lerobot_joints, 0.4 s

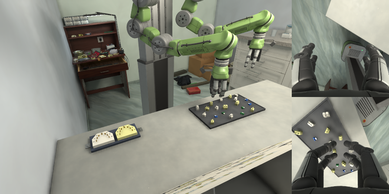R joints -20 -23 73 52 134 128 18, 447 -65 85, 0 0 -100, -72 70 0, 17, tips 18 -17 147, 18 17 146, -18 16 147, -18 -17 146. L joints 30 -29 77 61 54 -140 127, 396 380 123, 0 0 -100, 23 -97 0, 126, tips 18 74 147, 18 -74 147, -18 -74 147, -18 74 147. Torso joints 817. Base. Camera 844 -742 504, -73 47 -50, 57 81 -7
{"right_j1.pos": -19.8, "right_j2.pos": -22.9, "right_j3.pos": 72.6, "right_j4.pos": 52.4, "right_j5.pos": 134.3, "right_j6.pos": 128.0, "right_j7.pos": 18.3, "right_grip.pos": 14, "right_thumb_x.pos": 18.4, "right_thumb_y.pos": -16.8, "right_thumb_z.pos": 146.8, "right_index_x.pos": 18.4, "right_index_y.pos": 16.5, "right_index_z.pos": 146.4, "right_middle_x.pos": -18.4, "right_middle_y.pos": 16.3, "right_middle_z.pos": 146.6, "right_ring_x.pos": -18.4, "right_ring_y.pos": -16.7, "right_ring_z.pos": 146.5, "left_j1.pos": 29.9, "left_j2.pos": -29.5, "left_j3.pos": 76.9, "left_j4.pos": 61.5, "left_j5.pos": 53.8, "left_j6.pos": -139.8, "left_j7.pos": 127.1, "left_grip.pos": 100, "left_thumb_x.pos": 18.4, "left_thumb_y.pos": 74.0, "left_thumb_z.pos": 146.6, "left_index_x.pos": 18.4, "left_index_y.pos": -74.1, "left_index_z.pos": 146.5, "left_middle_x.pos": -18.4, "left_middle_y.pos": -74.1, "left_middle_z.pos": 146.5, "left_ring_x.pos": -18.4, "left_ring_y.pos": 74.1, "left_ring_z.pos": 146.5, "t1.pos": 816.6, "forward.pos": 0.0, "left.pos": 0.0, "turn_left.pos": 0.0}

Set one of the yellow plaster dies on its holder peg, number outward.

{"right_j1.pos": -19.8, "right_j2.pos": -23.0, "right_j3.pos": 72.7, "right_j4.pos": 52.5, "right_j5.pos": 134.2, "right_j6.pos": 128.0, "right_j7.pos": 18.3, "right_grip.pos": 14, "right_thumb_x.pos": 18.4, "right_thumb_y.pos": -16.8, "right_thumb_z.pos": 146.7, "right_index_x.pos": 18.4, "right_index_y.pos": 16.8, "right_index_z.pos": 146.6, "right_middle_x.pos": -18.4, "right_middle_y.pos": 16.7, "right_middle_z.pos": 146.7, "right_ring_x.pos": -18.4, "right_ring_y.pos": -16.7, "right_ring_z.pos": 146.7, "left_j1.pos": 29.9, "left_j2.pos": -29.6, "left_j3.pos": 77.0, "left_j4.pos": 61.6, "left_j5.pos": 53.8, "left_j6.pos": -139.8, "left_j7.pos": 127.1, "left_grip.pos": 100, "left_thumb_x.pos": 18.4, "left_thumb_y.pos": 74.0, "left_thumb_z.pos": 146.6, "left_index_x.pos": 18.4, "left_index_y.pos": -74.1, "left_index_z.pos": 146.5, "left_middle_x.pos": -18.4, "left_middle_y.pos": -74.1, "left_middle_z.pos": 146.5, "left_ring_x.pos": -18.4, "left_ring_y.pos": 74.1, "left_ring_z.pos": 146.5, "t1.pos": 816.6, "forward.pos": 0.7, "left.pos": 0.0, "turn_left.pos": 0.0}
